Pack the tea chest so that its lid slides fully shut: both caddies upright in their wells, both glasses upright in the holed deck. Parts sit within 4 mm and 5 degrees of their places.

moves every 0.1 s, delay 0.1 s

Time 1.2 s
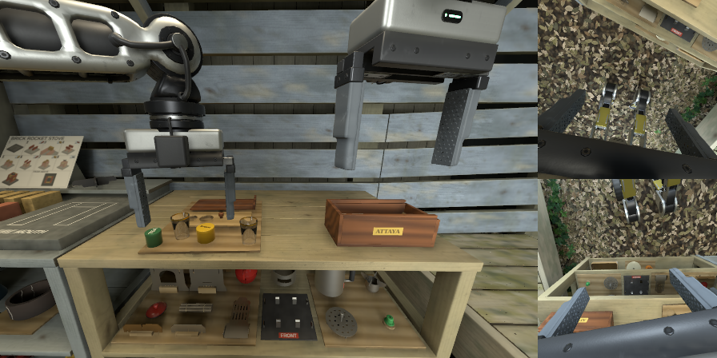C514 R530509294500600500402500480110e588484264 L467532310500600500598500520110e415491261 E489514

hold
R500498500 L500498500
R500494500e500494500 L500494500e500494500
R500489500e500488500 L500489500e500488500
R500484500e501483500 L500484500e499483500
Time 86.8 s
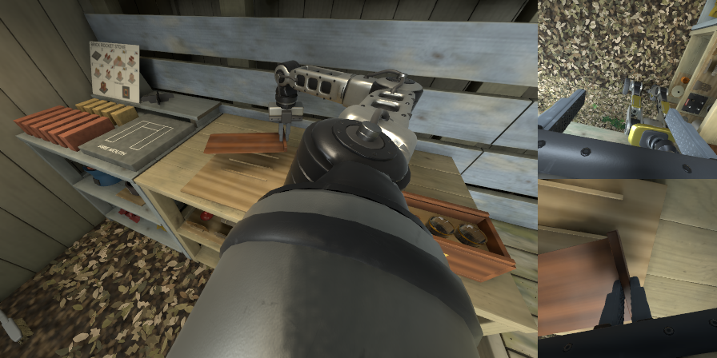C544 R511591394500600500600500503010e557535340 L399500193500600500534500594110e434479140 E430544

R499500500500500501500 L499500502 B474499524
R500500500 B485500513
R500500501 B495500503
L498501501 B500500493
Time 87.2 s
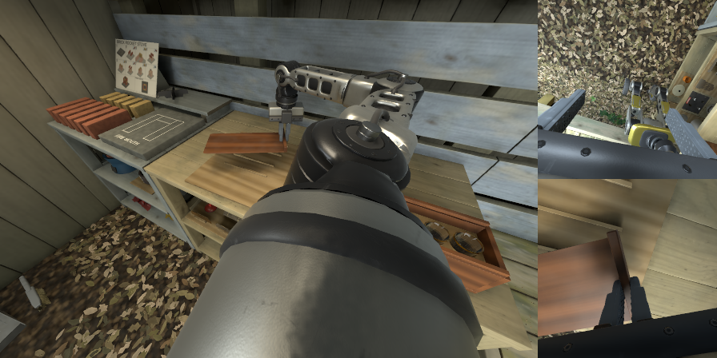C544 R511591394500600500600500503010e558535340 L399500194500600500534500594110e434478140 E430544

B501500484
B500500475
R502500500 B498500467
L500500501 B498500459
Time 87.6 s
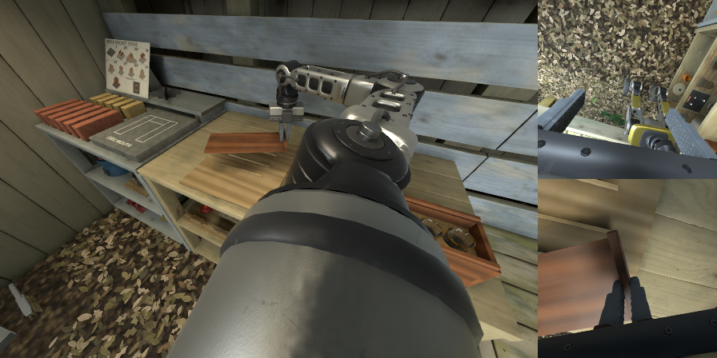C544 R511591394500600500600500503010e558535339 L399500194500600500534500594110e435478140 E430544

B498500452
R500499499 B498500445
B497500439
R501499500 B497500433
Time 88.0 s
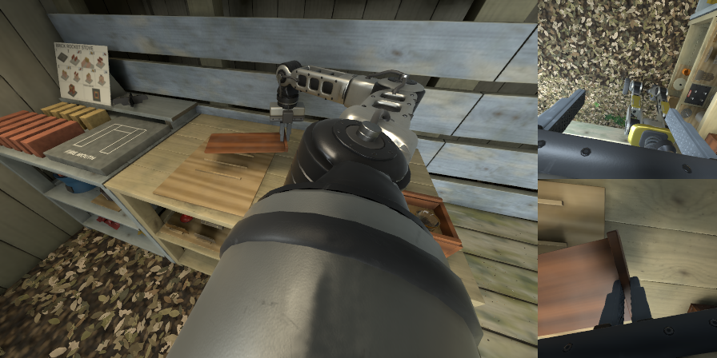C544 R512591394500600500600500503010e559535339 L399500194500600500534500594110e435478141 E430544

B498500428
B498501424
R500500500 B497501422
L500500500 B497500420
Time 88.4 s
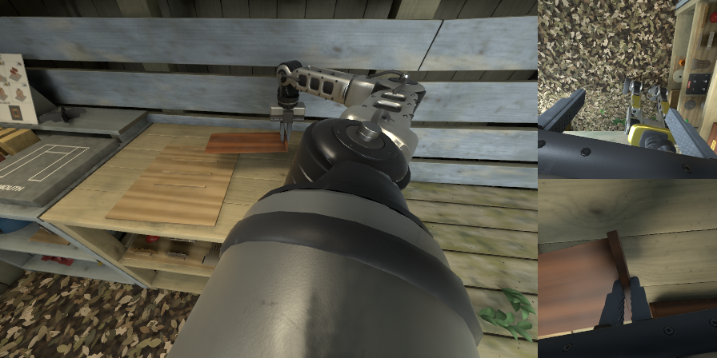C544 R512591394500600500600500503010e559535339 L399500194500600500534500594110e435478141 E430544

B497500418
B498500417
B498500418
B497500420
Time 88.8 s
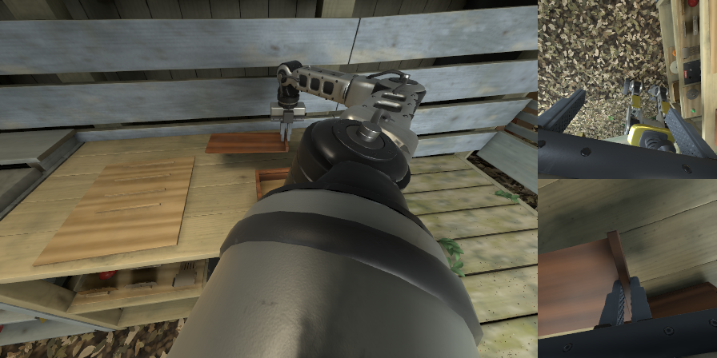C544 R512591394500600500600500503010e559535339 L399500194500600500534500594110e434478141 E430544

B497500422
B497500426
B498501430
B498501435
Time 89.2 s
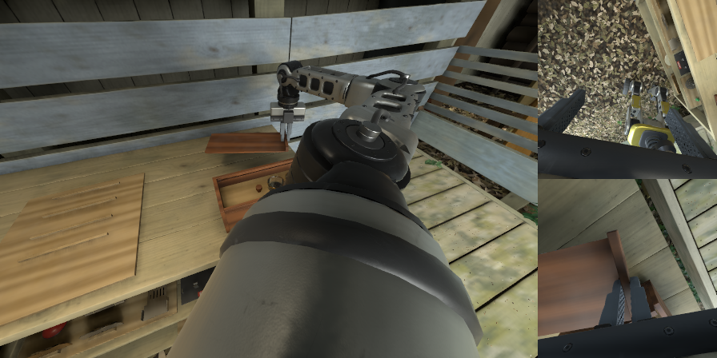C544 R512591394500600500600500503010e559535339 L399500194500600500534500594110e434478141 E430544

L500500499 B498500441
R499499500 B498500448
B499500455
L500500499 B499500462
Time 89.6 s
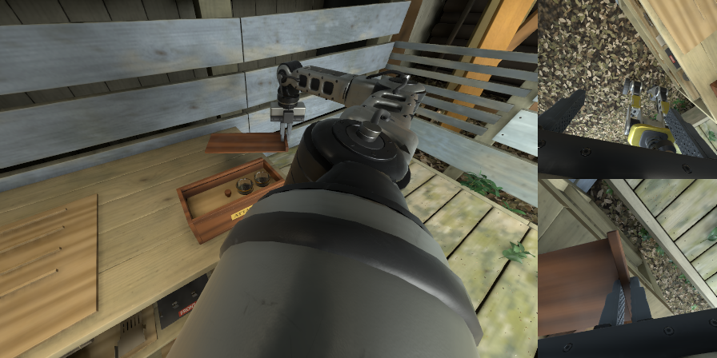C544 R512591394500600500600500503010e558535339 L399500194500600500534500594110e434478141 E430544

R499499499 B499500470
R499500500 B499500479
L500500499 B500500488
R498499500 L500500498
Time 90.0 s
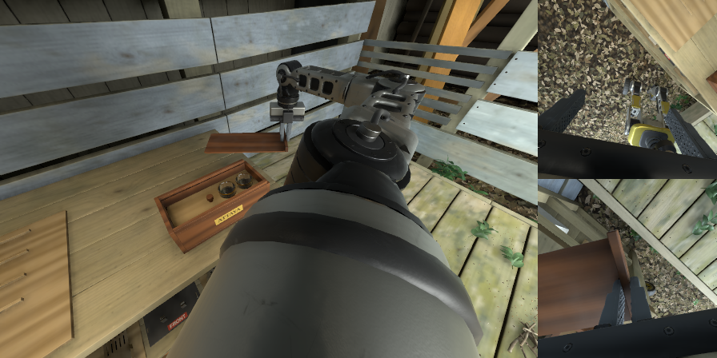C544 R512591394500600500600500503010e558535339 L399500194500600500534500594110e434478141 E430544

hold
hold
L500500500
R500500500
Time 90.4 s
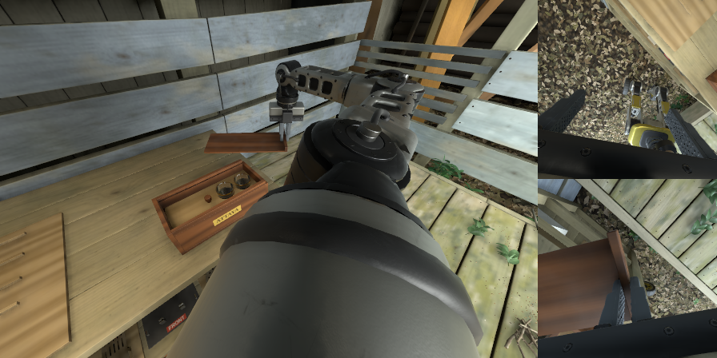C544 R511591394500600500600500503010e558535339 L399500194500600500534500594110e435478140 E430544

hold
hold
R509499503500495501500
R518500507500489501500
R525500511500485501500
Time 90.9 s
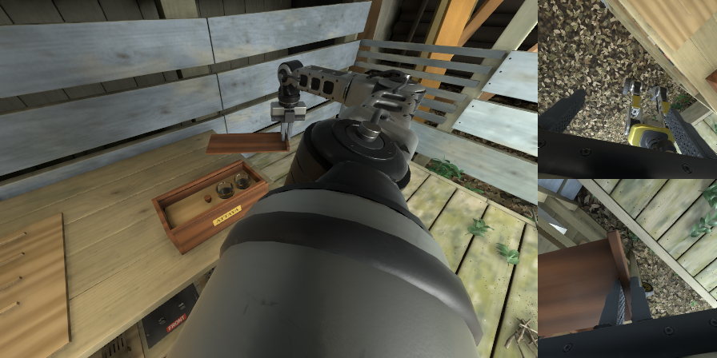C544 R514591395499600500600501508010e559535339 L399500194500600500534500594110e435478140 E430544

R529500512500483500500
R531500513500482500500
R531499513501482501500
R530500513501482501500e502503499
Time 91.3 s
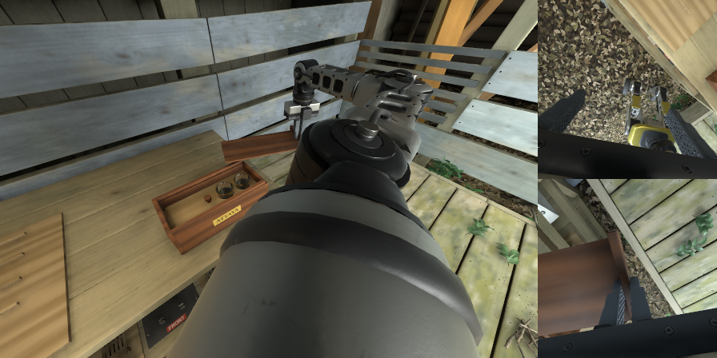C544 R528591401499600500593501537010e561535337 L399500194500600500534500594110e435478140 E430544

R530501512500482500500
R527504511500483500500
R523506509500486500500
R515510506500491500500
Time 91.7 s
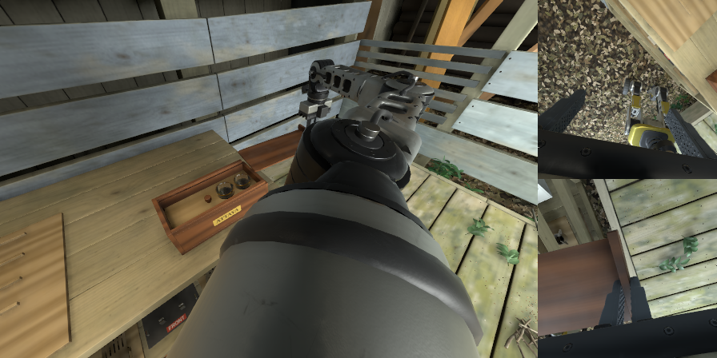C544 R539592406499600500582501557010e561535337 L399500194500600500534500594110e435478140 E430544

R508512504500495501500
R503508502500497501500
hold
hold
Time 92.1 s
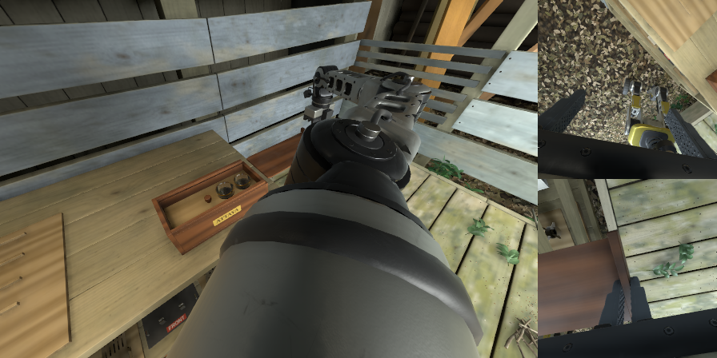C544 R542596407499600500578501563010e560536338 L399500194500600500534500594110e435478140 E430544

R500500500
hold
R498500499499500500500
R496500496
R495501495500500499500
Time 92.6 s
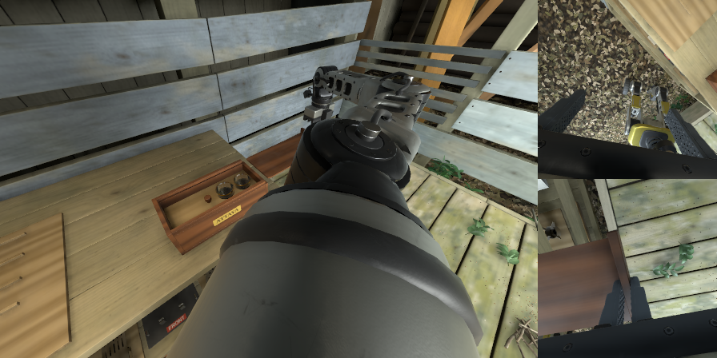C544 R542597407499600500578501563010e560536338 L399500194500600500534500594110e435478140 E430544

R495503495501500498500
R494503496
R495502496
R495501495500500499500
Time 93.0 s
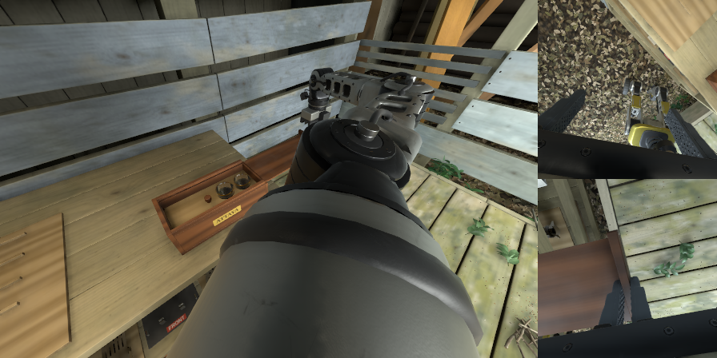C544 R539598405501600500578499563010e561536337 L399500194500600500534500594110e435478140 E430544

R494500495
R494500495e502502498
R494501495e502503498
R494501495e502501498
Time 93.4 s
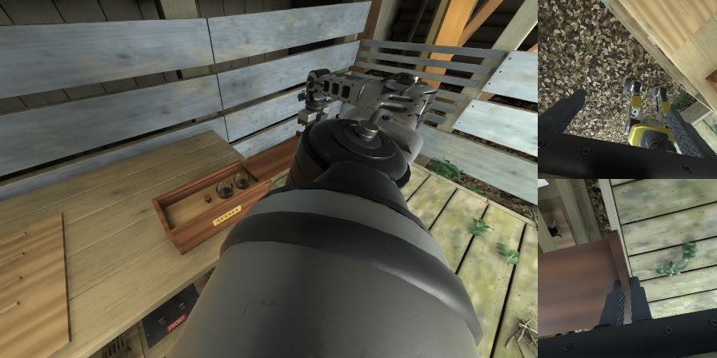C544 R537598403502600500578498563010e562536336 L399500194500600500534500594110e435478140 E430544

R493500495e502502497
R494500495e501501499
R494500495
R495500496
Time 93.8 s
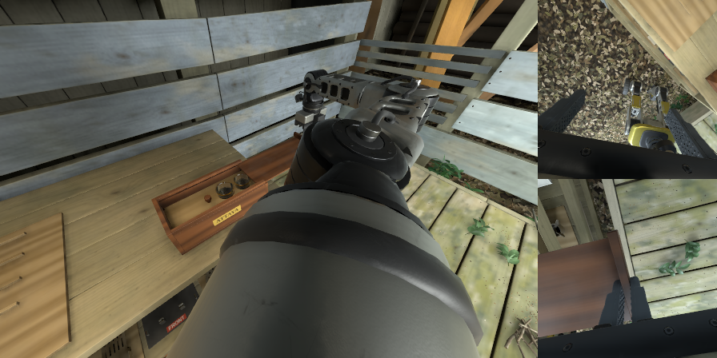C544 R534598401502600500578498563010e563537335 L399500194500600500534500594110e435478140 E430544

hold
R500500499
hold
hold
R491500493
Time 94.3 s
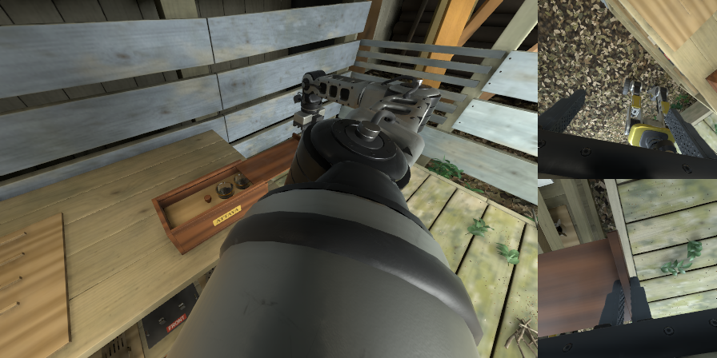C544 R533598400502600500578499563010e563536335 L399500194500600500534500594110e435478140 E430544

R481500485
R474500479
R471500477
R470501476e501502499
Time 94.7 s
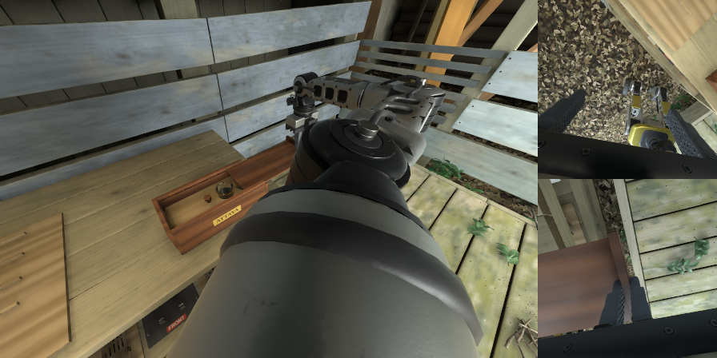C544 R523598392502600500578498563010e565536334 L399500194500600500534500594110e435478140 E430544

R470501476499499500500e499505500
R470500476e497503502
R470500476
R471500475
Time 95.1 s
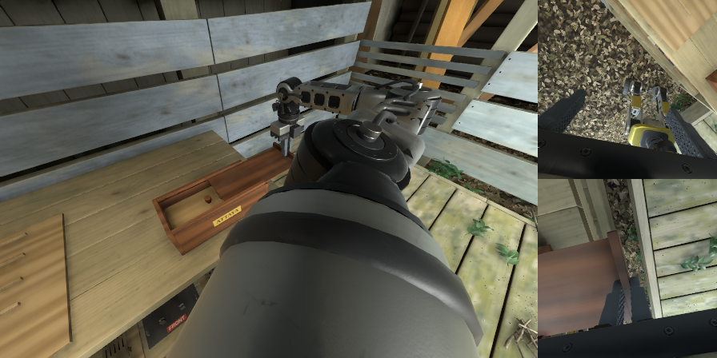C544 R510599381502600500578499563010e563537335 L399501194500600500534500594110e434479140 E430544

R471500476
R470500476
R470500476
R471500476e489502509
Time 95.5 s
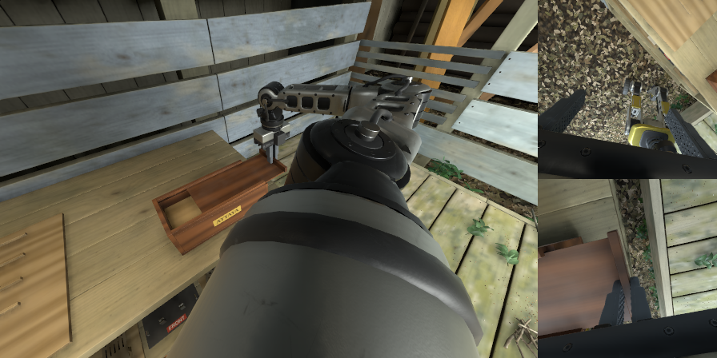C544 R498599372502600500578499563010e561536337 L399501194500600500534500594110e434479140 E430544

R473500478e487501510
R477500482
R483500486500500500500
R489500490
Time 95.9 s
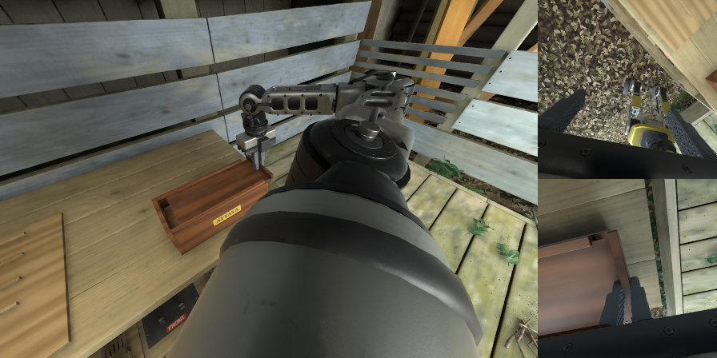C544 R488598363502600500578499563010e555535341 L399500194500600500534500594110e435478141 E430544

R492500494
R494500495
R495500496
R497500498
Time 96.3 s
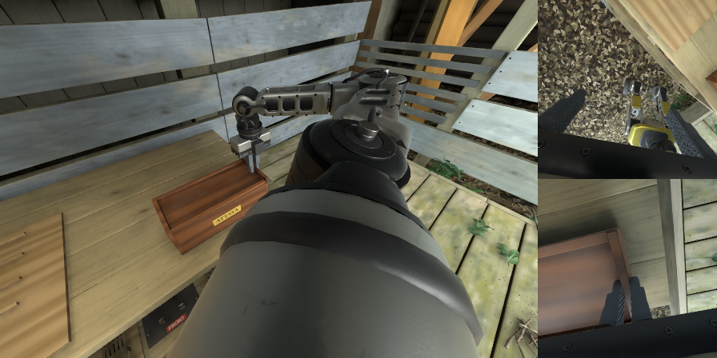C544 R484598360502600500578499563010e553534343 L399500194500600500534500594110e435478140 E430544

hold
hold
R500500500
hold
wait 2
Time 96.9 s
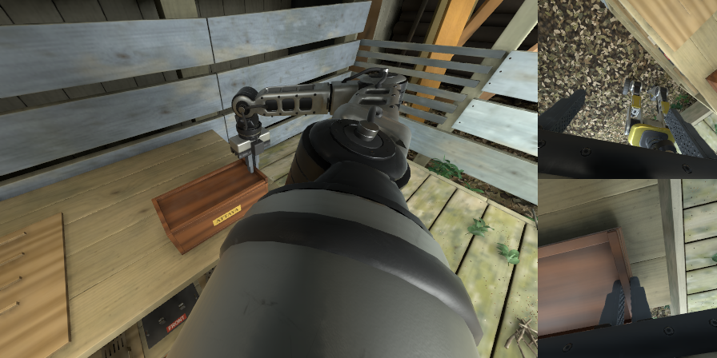C544 R484598360501600500578499563010e553534343 L399500194500600500534500594110e435478140 E430544

hold
hold
R500500500
hold
R500500500500500500530
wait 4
R500489500
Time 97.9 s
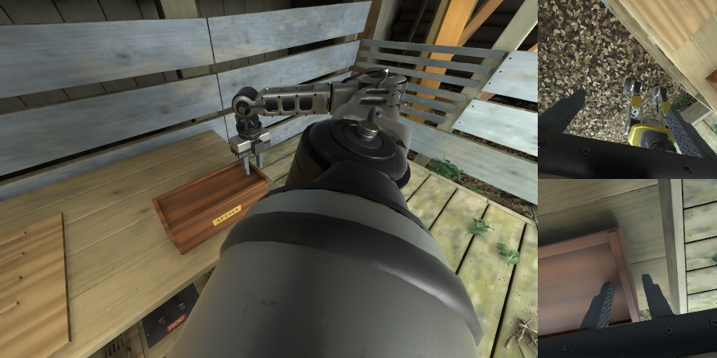C544 R484598360501600500578499563040e553534343 L399500194500600500534500594110e435478140 E430544

R499472499
R501458495
R506452491
R511456486e507506495
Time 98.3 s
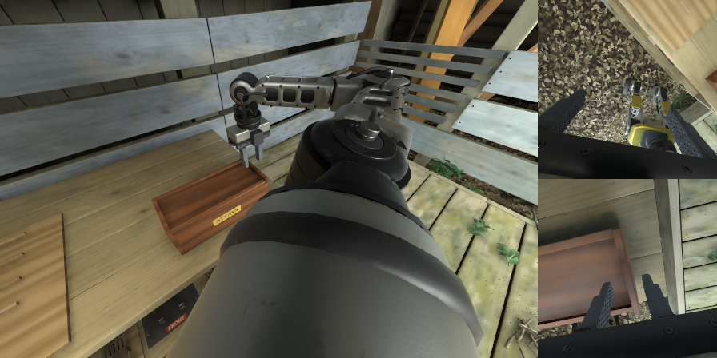C544 R484588360501600500578499563040e554534343 L399500194500600500534500594110e435478140 E430544

R515463482e511506493
R515472482e510500493
R512481485e510495494
R507489490e507495496
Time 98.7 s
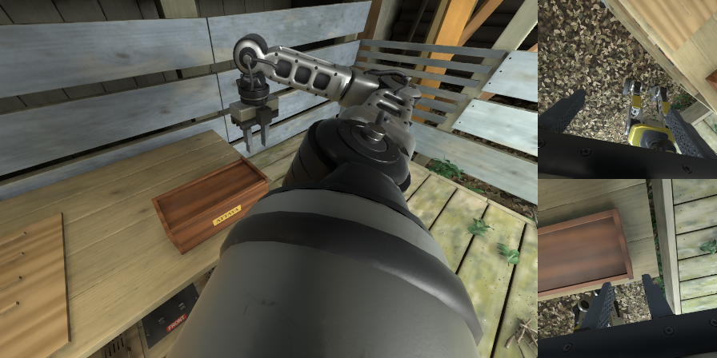C544 R490570352501600500578499563040e558535339 L399500194500600500534500594110e435479141 E430544

R503496496
hold
hold
R500500500
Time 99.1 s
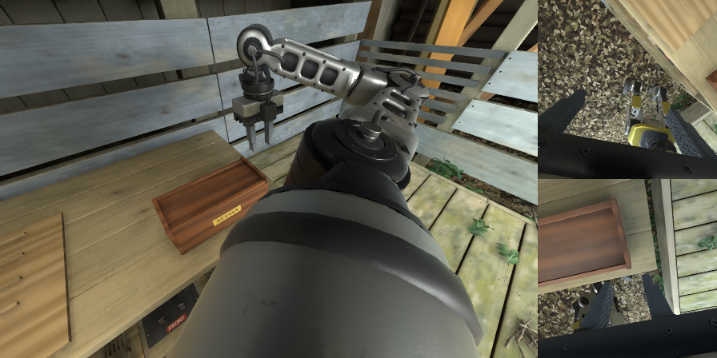C544 R492569350501600500578499563040e559534339 L399500194500600500534500594110e435478140 E430544

hold
hold
hold
hold
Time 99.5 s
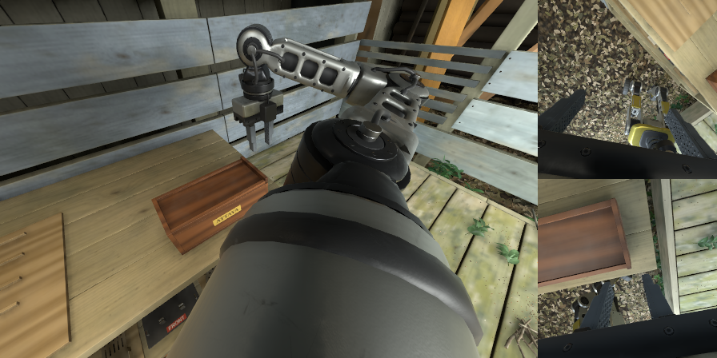C544 R492569350502600500578499563040e559534339 L399500194500600500534500594110e435478140 E430544

hold
hold
hold
hold
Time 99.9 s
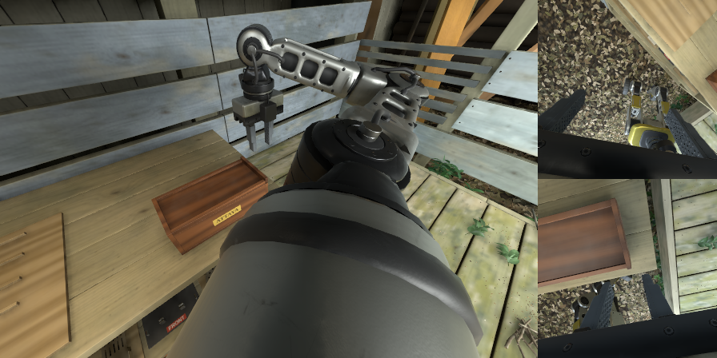C544 R492569350502600500578499563040e559534339 L399500194500600500534500594110e435478140 E430544

done
